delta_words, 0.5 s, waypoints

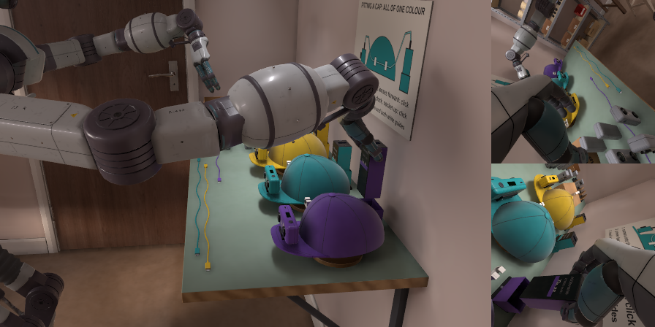R 306 360 945, 58 81 6, -10 0 99, 52, tips 22 25 153, 30 97 155, 6 98 155. L -123 328 1544, 43 90 4, -10 1 100, 73, tips 21 -11 153, 30 -104 155, 6 -105 155. Base. Camera 573, 0 39 92, 100 0 0

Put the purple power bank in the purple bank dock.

R down 25 near 8 tipaway 2 tipright 1 close 15t500527493i499481497m500491498 L left 1 up 1 close 1t500500500i500500500m500500500 B500500500
